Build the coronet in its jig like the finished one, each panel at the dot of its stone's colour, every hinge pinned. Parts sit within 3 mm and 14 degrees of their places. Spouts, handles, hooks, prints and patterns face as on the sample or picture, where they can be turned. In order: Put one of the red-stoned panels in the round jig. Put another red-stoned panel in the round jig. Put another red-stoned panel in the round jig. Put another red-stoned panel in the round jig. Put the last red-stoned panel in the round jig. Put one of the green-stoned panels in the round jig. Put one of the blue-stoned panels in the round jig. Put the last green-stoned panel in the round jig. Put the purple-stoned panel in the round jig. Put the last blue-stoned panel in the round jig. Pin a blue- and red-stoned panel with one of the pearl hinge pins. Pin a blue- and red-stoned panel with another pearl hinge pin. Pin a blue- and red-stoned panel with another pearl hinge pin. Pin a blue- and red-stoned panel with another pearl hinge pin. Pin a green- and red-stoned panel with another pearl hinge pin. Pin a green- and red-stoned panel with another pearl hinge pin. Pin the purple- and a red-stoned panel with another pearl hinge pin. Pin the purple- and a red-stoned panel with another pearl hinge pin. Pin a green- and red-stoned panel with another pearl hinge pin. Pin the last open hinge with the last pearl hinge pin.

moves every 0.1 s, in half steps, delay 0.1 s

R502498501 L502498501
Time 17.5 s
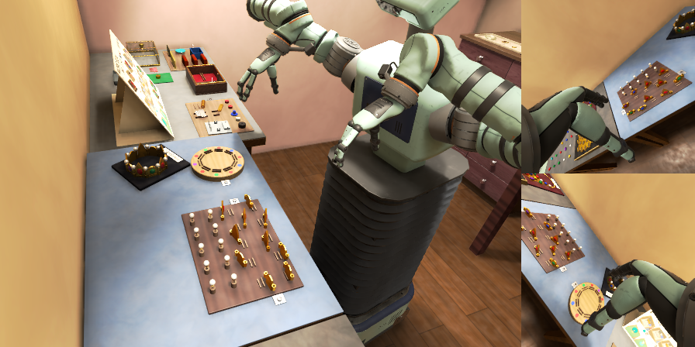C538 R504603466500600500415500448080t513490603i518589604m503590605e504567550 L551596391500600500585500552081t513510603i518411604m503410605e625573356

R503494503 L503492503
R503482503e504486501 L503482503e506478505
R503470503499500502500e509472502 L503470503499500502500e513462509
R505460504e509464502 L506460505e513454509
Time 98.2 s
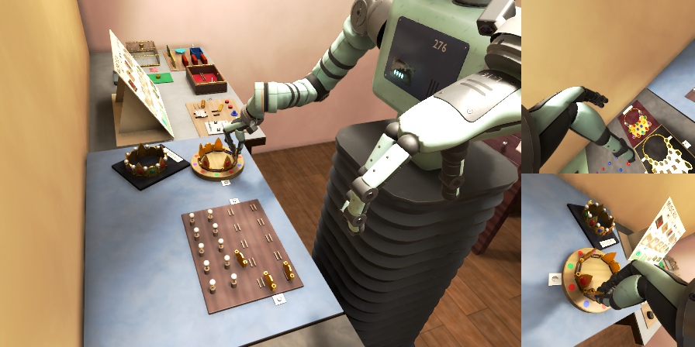C538 R490648465510600498412509547000t512531605i520543606m505546605e550616515 L532549303500600500594500535081t513510603i518411604m503410605e625524299

R500510503
R496508502
R495504503
R495504503
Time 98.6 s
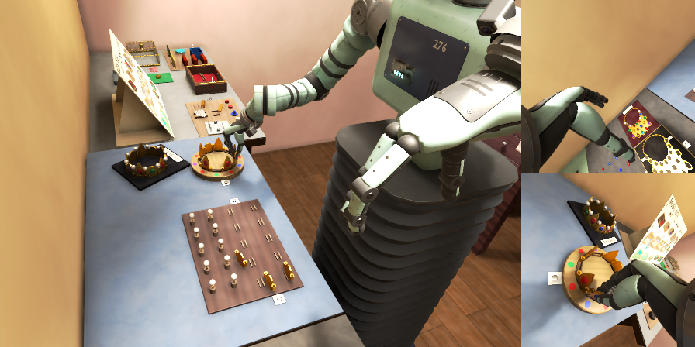C538 R489650466510600498412509547000t512532605i520543606m505546605e549616515 L532549303500600500594500535081t513510603i518411604m503410605e625524299

R497504503
R500504503
R502506501e495496506
hold
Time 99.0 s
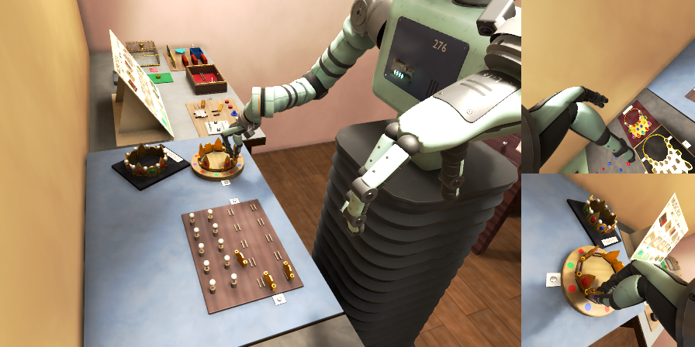C538 R488652466510600498412509547000t512532605i520543606m506546605e548615516 L532549303500600500594500535081t513510603i518411604m503410605e625524299

hold
hold
hold
hold
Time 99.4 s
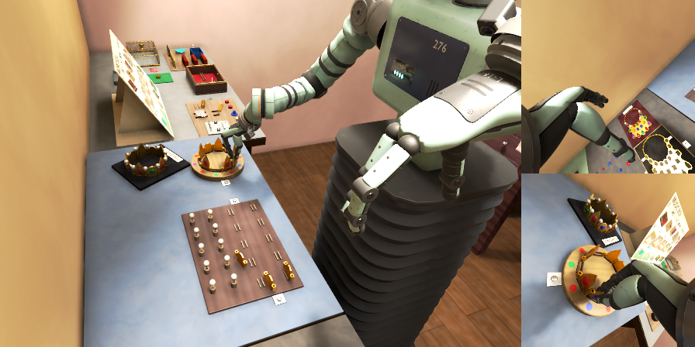C538 R488652466510600498412509547000t512532605i520543606m506546605e548615516 L532549303500600500594500535081t513510603i518411604m503410605e625524299

R502500501t502505499i500499500m500498499
Rt500499500i500501500m500499500
Rm500501500
Rt500499500i500502501m500502500
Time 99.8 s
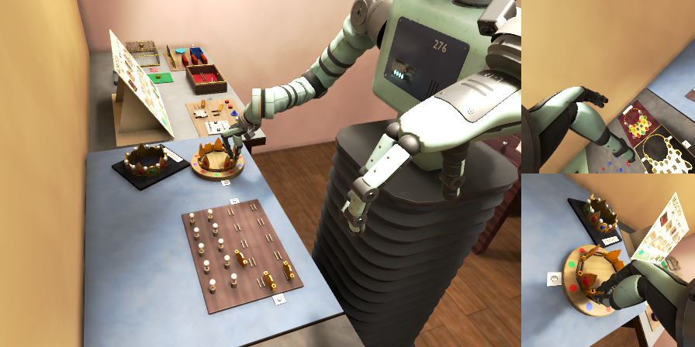C538 R488652466509600498412509547002t512530605i520542606m506546605e548615516 L532549303500600500594500535081t513510603i518411604m503410605e625524299

Rt500499500i500504501m500503500
R502498501t500498499i501506501m500504500
R502494501t501492499i500512499m500508500
R502488501t501492499i500513500m500509500
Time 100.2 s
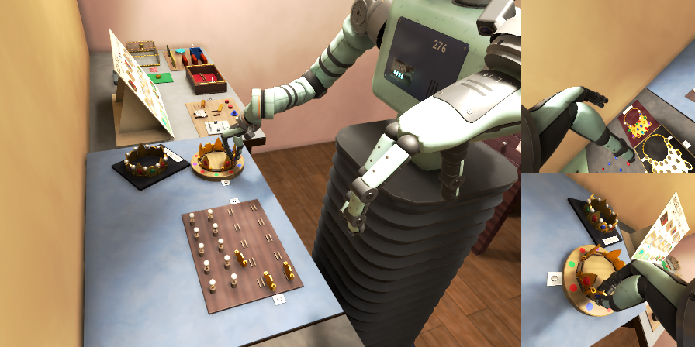C538 R488652466510600498412509547010t512527605i520548606m506551605e548615516 L532549303500600500594500535081t513510603i518411604m503410605e625524299

R503476500t500495500i499509499m500506500
R505464491t500498500m500502500
R513458466499494502500i500500499
R524458439499488502500e496522449
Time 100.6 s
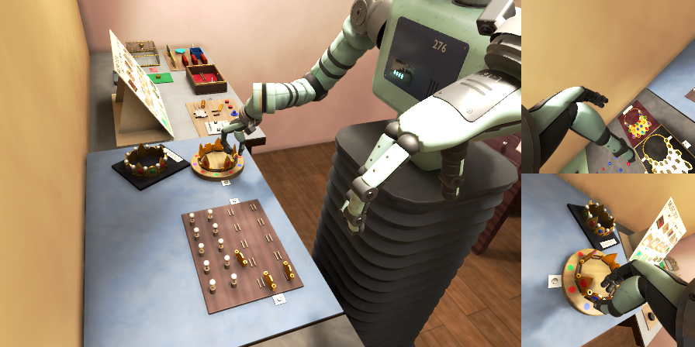C538 R489646462509600498411509545022t513522604i520557605m506557605e548617512 L532549303500600500594500535081t513510603i518411604m503410605e625524299

R533468415502482501500e495524435
R538478403502478501500e495522429
R539488399500476503500e491516434
R540494398499472504500e485508440
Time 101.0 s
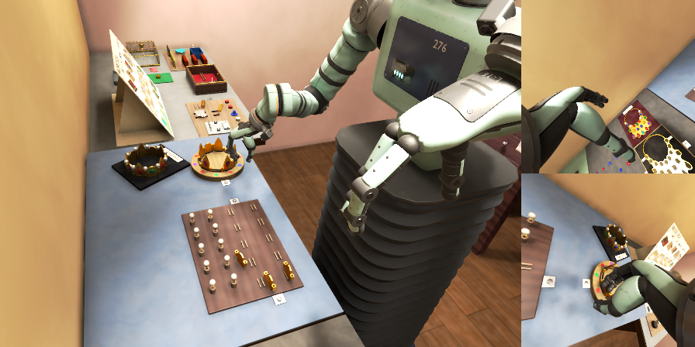C538 R497641441508600500405507531022t513522604i520557605m506557605e547622497 L532549303500600500594500535081t513510603i518411604m503410605e625524299

R540496398499470504500e483502443
R539496399497470503500e477498444
R539496399497470503500e473494445
R539498399497468503500e470490443
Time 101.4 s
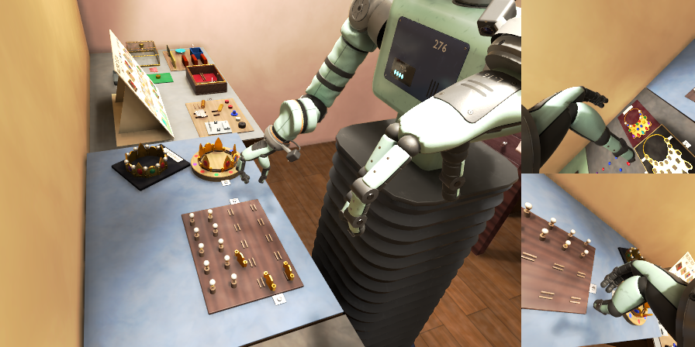C538 R505641418504600501400504508022t513522604i520557605m506557605e542622484 L532549303500600500594500535081t513510603i518411604m503410605e625524299

R539498399497468503500e470486440
R540498398497470500500e470482437
R539498399497472500500e472478434
R539500399496472502500e474474433
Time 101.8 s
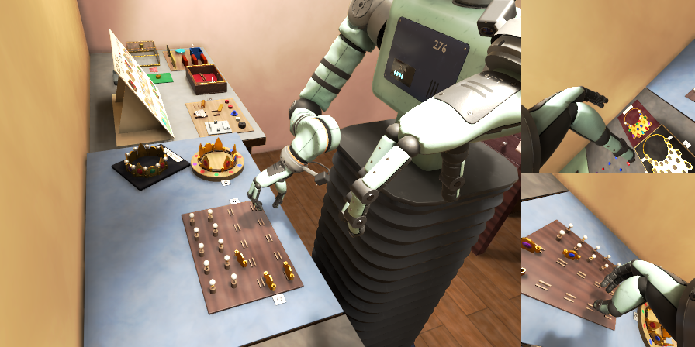C538 R513641395502600502401502485022t513522604i520557605m506557605e536618470 L532549303500600500594500535081t513510603i518411604m503410605e625524299

R539504402496474502500e478472431
R537510405496476502500e483468430
R531522418496482502500e488470440
R525530437497486500500e494476452
